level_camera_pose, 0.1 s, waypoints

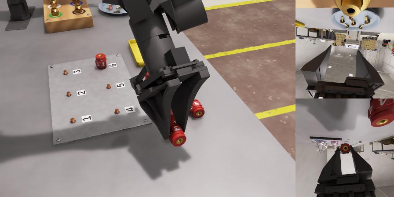R 35 367 370, 34 65 -68, 81 16 56, 32. L -162 328 1043, 89 46 4, -2 -7 100, 75. Camera 435, -1 63 78, 100 2 0
R509592343534565432581516556032 L460582511589546504498493600075

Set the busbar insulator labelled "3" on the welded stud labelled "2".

R508591344535565433576522561023 L460582511589546504499493600075
